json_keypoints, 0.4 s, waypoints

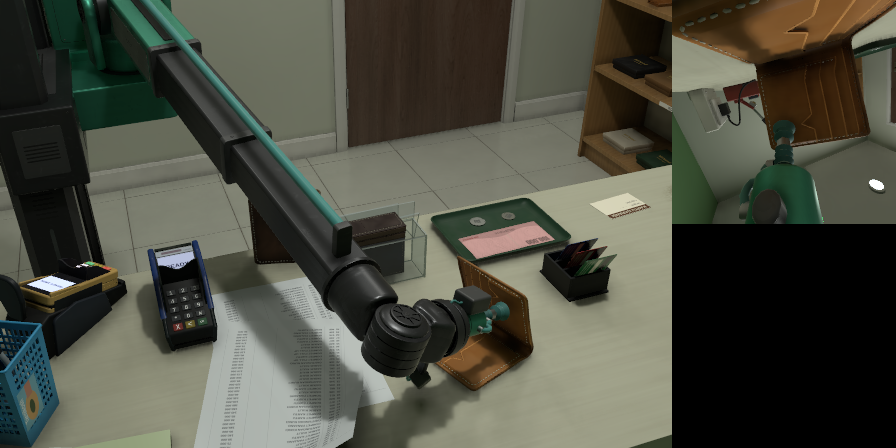R 423 -986 84, 91 32 -28, -33 94 0, 40. Camera -2 -1644 696, 25 81 -53, 95 -31 -3
{"arm": {"points": [313.8, -1024.3, 116.8, 432.6, -1014.3, 83.8, 412.7, -957.7, 83.7]}}

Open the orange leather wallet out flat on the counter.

{"arm": {"points": [352.1, -1011.6, 121.9, 464.2, -982.7, 88.7, 457.6, -963.8, 88.7]}}
